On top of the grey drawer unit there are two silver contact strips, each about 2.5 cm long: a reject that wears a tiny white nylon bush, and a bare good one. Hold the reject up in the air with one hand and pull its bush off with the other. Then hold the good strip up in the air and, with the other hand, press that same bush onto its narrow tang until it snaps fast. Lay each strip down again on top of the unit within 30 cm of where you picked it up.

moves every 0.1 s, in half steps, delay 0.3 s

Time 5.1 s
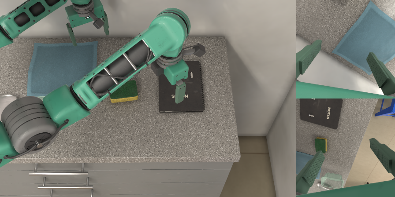C558 R508743417502600507549505413104e429706365 L446775486503600499408502460104e362736447

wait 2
R501502499499500499500
R507506496497500497500
R511508494496502493500
R518512493494502492500
R523514491493502487500
R528516488491502486500e497506503
R532516487490502482500e496504501
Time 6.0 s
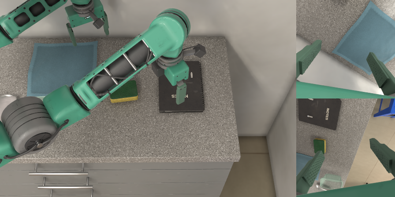C558 R509744416503600506549504413104e429706365 L446775486503600499408502460104e362736447

R538518487489502480500e496506504
R542520488489502477500e494510503
R548518488487502473500e493510501
R552516490487500470500e490510501
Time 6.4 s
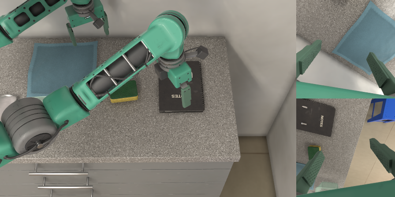C558 R515747414513599500547494412104e428707366 L446775486503600499408502460104e362735447

R555514493487500468500e490514501
R558510495490498465500e490514501
R561506501490498462500
R559502508491496460500
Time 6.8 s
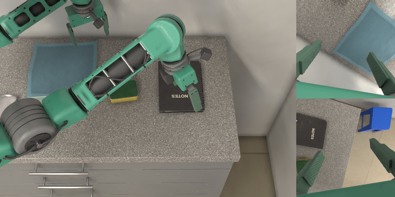C558 R523751412529595492544479413104e427709366 L446775486503600499408502460104e362735447

R560498517494492458500e487522502
R560492525495490456500e486518500
R557488534498486453500e486518500
R551486545500484452500e484520502
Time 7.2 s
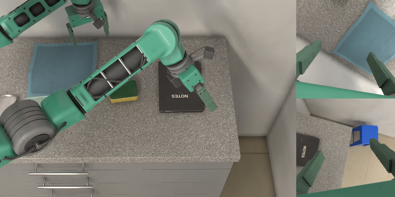C558 R535752412551585486539463415104e426712367 L446775486503600499408502460104e362736447

R543484556502480452500e483520500
R533480569505476455500
R523480582508470455500
R515476588511466457500e484524496
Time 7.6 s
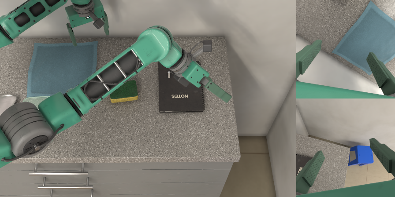C558 R544751416571569489533452419104e423716367 L446775486503600499408502460104e362736447

R512468582512462459500e487518493
R515454571511462460500e493510490
R515450559511462460500
R507446555511460463500
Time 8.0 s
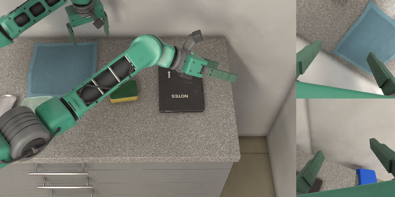C558 R550747430589545504531446422104e421720367 L446775486503600499408502460104e362736447

R500454548510458465500
R496476527504460467500
R496506501497462469500
R494530480493464473500
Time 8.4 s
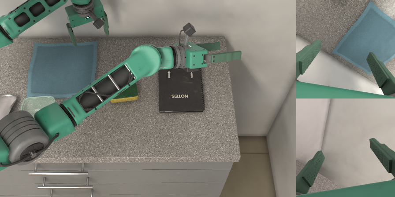C558 R553737444593518532536442427104e420723365 L446775486503600499408502460104e362736447

R491534475497462477500e505520472 Le500498500
R489514480507462484500e510520476
R484498485514460491500
R479488487516458496500
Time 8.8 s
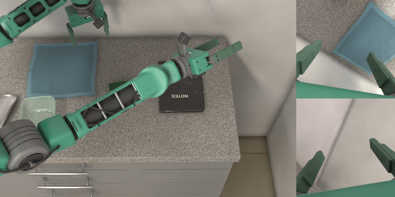C558 R552736447585502552541436435104e420726361 L446775486503600499408502460104e362736447

R472494480513458498500
R466502478511458500500
R460512472509458503500
R456518468503458506500
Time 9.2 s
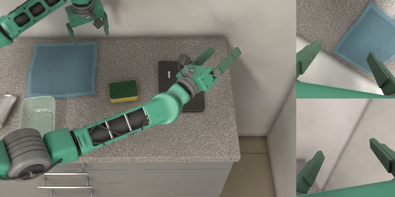C558 R549738443567491574552435445104e422728357 L446775486503600499408502460104e362736447

R452524464499460507500
R450532459496462507500
R450536457494462509500
R450538454492464511500
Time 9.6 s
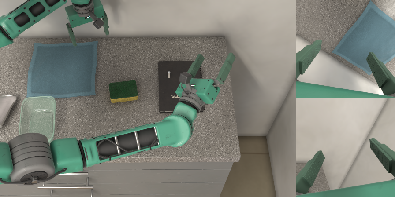C558 R542740438545487588566439457104e426728354 L446775486503600499408502460104e362736447

R450542451489466511500
R450546448487470513500
R452546447486472511500
R454546447485474510500
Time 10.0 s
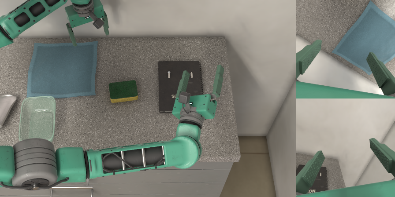C558 R533746430523492597578442477104e428727350 L446775486503600499408502460104e362736447

R457546447485476510500
R461546448483478511500
R466542449483480511500
R467540451485482510500
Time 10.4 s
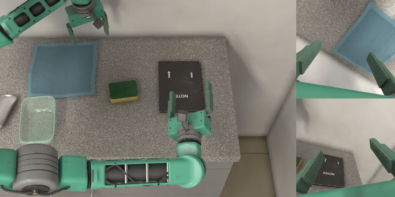C558 R524755419505502600585447497104e430727347 L446775486503600499408502460104e362736447

R469538452486486509500
R471534458487488507500
R476530462486490506500
R481524468487490504500
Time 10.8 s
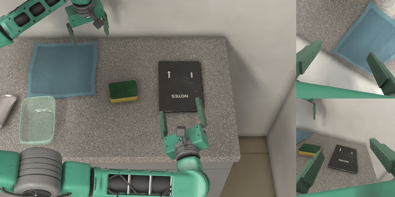C558 R517763409491513599588454514104e432726344 L446775486503600499408502460104e362736447

R486520472490492504500
R489516477493494504500
R491514483494496503500
R493510490
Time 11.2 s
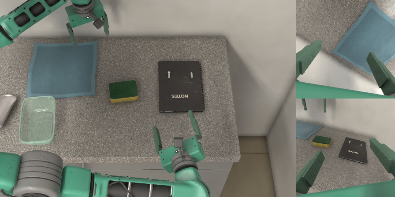C558 R512769402484521596588460524104e433725342 L446775486503600499408502460104e362736447

hold
R499502499
hold
hold
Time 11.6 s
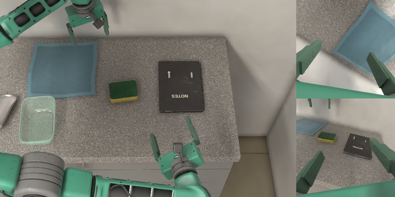C558 R510772398481524595588462528104e433725341 L446775486503600499408502460104e362736447

R500498500499500501460 L508508500500490500460
R500498500499500501460 L517514500500478500460
R500498500500500500460 L530516501499462501460
R500500500 L538512501499450501500
L548506500499438501460
